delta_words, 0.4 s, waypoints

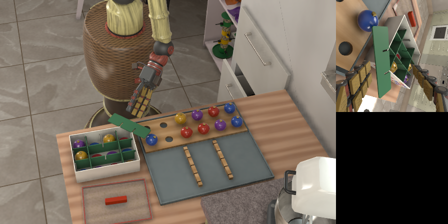R -96 1433 1349, -41 58 -71, -29 -82 -50, 84. Base. Camera 1557, 2 73 68, 100 -3 0

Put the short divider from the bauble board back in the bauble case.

R left 17 down 23 near 28 tipaway 0 B500500500
